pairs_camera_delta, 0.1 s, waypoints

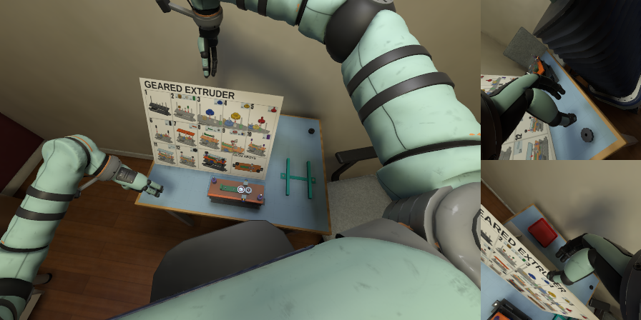R -89 -242 484, -8 85 53, 8 -52 85, 30, tips 12 18 104, 18 60 105, 3 61 105. L -277 95 529, -1 48 88, -99 -14 6, 42, tips 13 -13 104, 20 -68 105, 5 -67 105. Base. Head -17 55. Camera 610, 4 -47 -88

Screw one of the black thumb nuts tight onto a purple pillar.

R: position x=+0 y=+0 z=+0 grip=-1 thumb thumb_x=+0 thumb_y=+0 thumb_z=+0 index index_x=+0 index_y=+0 index_z=+0 middle middle_x=+0 middle_y=+0 middle_z=+0 | L: position x=-11 y=+0 z=+18 rotation rx=+0.3 ry=-3.5 rz=-5.0 grip=-4 thumb thumb_x=+0 thumb_y=-2 thumb_z=+0 index index_x=+0 index_y=-1 index_z=+0 middle middle_x=+0 middle_y=+1 middle_z=+0 | base forward=+0 left=+0 turn_left=+0.1 | head pan=+0.4 tilt=+0.0
